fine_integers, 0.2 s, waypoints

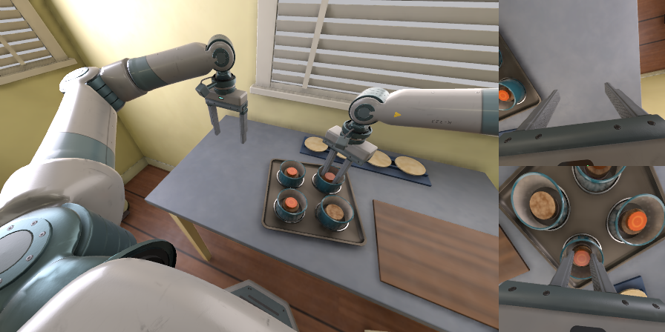R 587 -49 50, 0 0 -100, 47 88 0, 35. L 544 329 127, 0 0 -100, 0 100 0, 103. Base. Camera 127 37 502, 61 31 -73, 45 -89 0
58722,-4921,4996,-7656,-30465,36,3542,54403,32892,12689,-7,31380,-68,10261,0,0,0

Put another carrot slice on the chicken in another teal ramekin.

58716,-4943,4970,-7669,-30518,-26,5042,54411,32885,12690,-8,31381,-70,10261,0,-1,-1
